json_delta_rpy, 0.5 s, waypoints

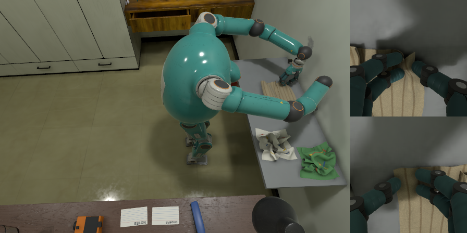R 571 -110 847, 0 0 -100, -100 0 0, 18, tips 0 -18 145, 12 16 146, -12 17 146. L 560 101 847, 0 -3 -100, 100 0 0, 10, tips 0 13 145, 12 -16 146, -12 -13 147. Base. Camera -124 -741 1840, -3 53 -85, 100 -2 -5

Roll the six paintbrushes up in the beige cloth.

{"right": {"position": {"x": 0.3, "y": -1.0, "z": -5.1}, "rotation": {"roll": -0.1, "pitch": 0.2, "yaw": 0.0}, "grip": 0.02, "thumb": {"thumb_x": 0.0, "thumb_y": 8.7, "thumb_z": 0.1}, "index": {"index_x": 0.0, "index_y": -7.8, "index_z": -0.1}, "middle": {"middle_x": 0.0, "middle_y": -7.7, "middle_z": 0.0}}, "left": {"position": {"x": 0.1, "y": 0.2, "z": -5.0}, "rotation": {"roll": 0.0, "pitch": 0.1, "yaw": 0.0}, "grip": 0.00, "thumb": {"thumb_x": 0.0, "thumb_y": -9.2, "thumb_z": 0.1}, "index": {"index_x": 0.0, "index_y": 7.6, "index_z": 0.3}, "middle": {"middle_x": 0.0, "middle_y": 8.8, "middle_z": 0.1}}}
